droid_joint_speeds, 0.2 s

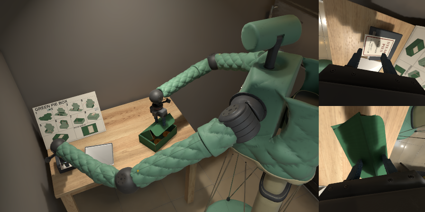R joints 58 32 -84 106 68 -87 -9, 641 -29 168, -12 2 -99, -98 15 13, 57. L joints 49 37 -46 53 65 -67 -121, 983 499 122, 25 -18 -95, 79 -54 31, 55. Torso joints 930. Base. Camera -87 1062 1466, 42 -62 -66, -85 -53 -3

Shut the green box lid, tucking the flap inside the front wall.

[-0.08, 0.04, -0.37, 0.44, -1.49, 0.14, 0.64, 0.55, 0.00, -0.01, 0.00, -0.02, 0.00, 0.00, -0.01, 0.50, 0.002, 0.000, 0.000, 0.00]
